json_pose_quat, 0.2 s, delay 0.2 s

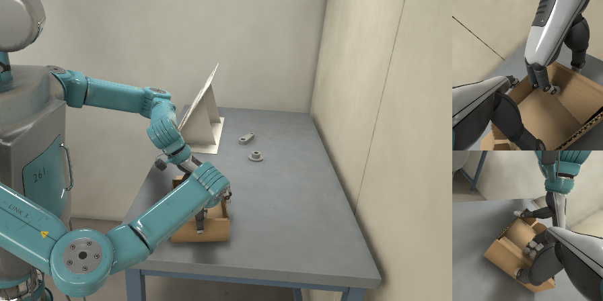R 513 -2 49, 0 8 -100, -5 100 8, 35, tips 16 23 124, 21 72 125, 4 75 125. L 501 94 49, -7 -1 -100, -99 -9 7, 96, tips 15 37 106, 21 -129 107, 4 -129 109. Base. Camera 550 -788 618, 2 91 -42, 100 0 5
{"right": {"position": [0.513, -0.002, 0.049], "rotation": [0.000, 0.026, -0.999, -0.041], "gripper": 0.035, "thumb": [0.016, 0.023, 0.124], "index": [0.021, 0.072, 0.125], "middle": [0.004, 0.075, 0.125]}, "left": {"position": [0.501, 0.094, 0.049], "rotation": [0.026, 0.740, -0.672, -0.022], "gripper": 0.096, "thumb": [0.015, 0.037, 0.106], "index": [0.021, -0.129, 0.107], "middle": [0.004, -0.129, 0.109]}, "base": [0.000, 0.000, 0.000]}

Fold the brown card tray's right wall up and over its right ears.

{"right": {"position": [0.515, -0.013, 0.025], "rotation": [0.000, 0.026, -0.998, -0.049], "gripper": 0.027, "thumb": [0.016, 0.027, 0.124], "index": [0.021, 0.069, 0.125], "middle": [0.004, 0.070, 0.125]}, "left": {"index": [0.021, -0.129, 0.108], "middle": [0.004, -0.130, 0.109]}}
